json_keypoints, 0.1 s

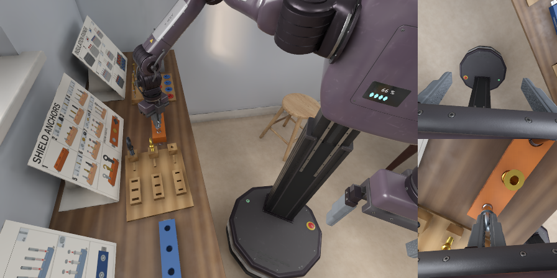R 61 -649 92, 0 0 -100, -96 29 0, 7. L 375 -18 385, 0 0 -100, 0 -100 0, 110. Base. Camera 593 -226 730, -63 -22 -75, -39 92 5
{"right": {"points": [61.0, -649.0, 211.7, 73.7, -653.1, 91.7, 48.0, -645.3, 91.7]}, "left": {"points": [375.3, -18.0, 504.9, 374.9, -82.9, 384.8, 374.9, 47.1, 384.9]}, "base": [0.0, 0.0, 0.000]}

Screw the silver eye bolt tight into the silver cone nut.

{"right": {"points": [60.5, -649.8, 206.7, 67.5, -657.0, 86.7, 53.9, -642.3, 86.7]}, "left": {"points": [375.2, -19.3, 504.6, 375.0, -84.2, 384.5, 375.1, 45.8, 384.7]}}
